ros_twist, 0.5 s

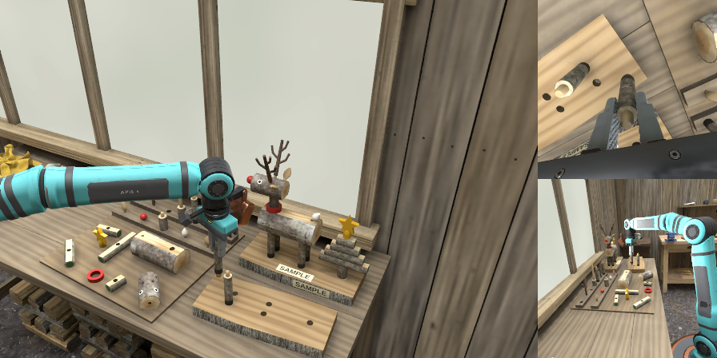R 563 -455 159, 2 4 -100, 20 98 4, 20. Base. Camera -161 -1076 930, 73 47 -50, 55 -84 1

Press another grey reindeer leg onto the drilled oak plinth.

twist: {linear: {x: -0.005, y: -0.062, z: -0.022}, angular: {x: -0.05, y: 0.03, z: -0.15}}
gripper: {position: 0.000}
cmd_vel: {linear: {x: 0.000, y: 0.000}, angular: {z: 0.000}}
